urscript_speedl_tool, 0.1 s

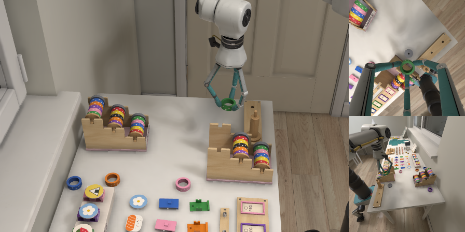R 136 947 1191, -1 100 0, 99 1 11, 36, tips 0 -23 198, 22 13 199, -21 13 198. Base. Camera 1115, -1 64 77, 100 2 0

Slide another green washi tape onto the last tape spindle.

speedl(in_tool([0.022, 0.207, 0.035, 0.00, 0.01, 0.04]), a=5)
rq_move(223)
set_thumb([0.000, 0.000, 0.000])
set_index([0.000, 0.000, 0.000])
set_middle([0.000, 0.000, 0.000])
set_base([0.000, 0.000, 0.00])
